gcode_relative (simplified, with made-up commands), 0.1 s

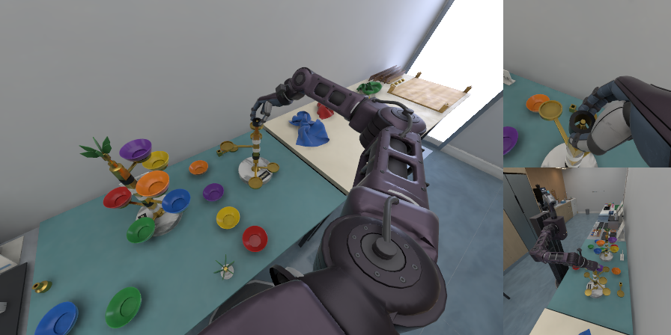R 537 -375 303, 0 50 -86, 100 0 0, 27, tips 13 19 104, 20 58 106, 6 59 105, -8 36 47, -18 35 43. Base. Head -36 49. Camera 114 -49 659, 53 -38 -76, -58 -81 0

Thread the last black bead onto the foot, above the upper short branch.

G91 G1 X-0.1 Y-0.3 Z-2.5 A0.0 B0.0 C0.0 S12.5
